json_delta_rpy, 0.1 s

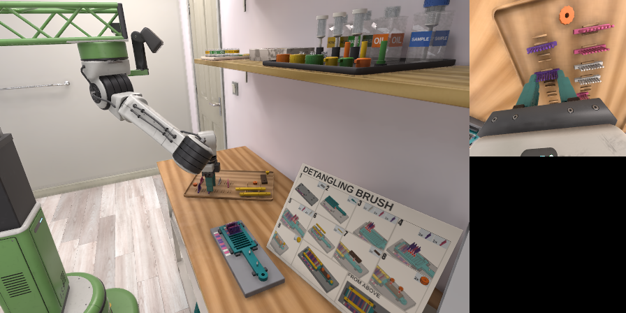R 655 54 31, 1 0 -100, 48 88 0, 38. Base. Camera 412 -997 620, 30 87 -38, 94 -34 -4

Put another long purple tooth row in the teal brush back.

{"arm": {"position": {"x": 0.0, "y": 0.0, "z": 6.0}, "grip": 0.35}}
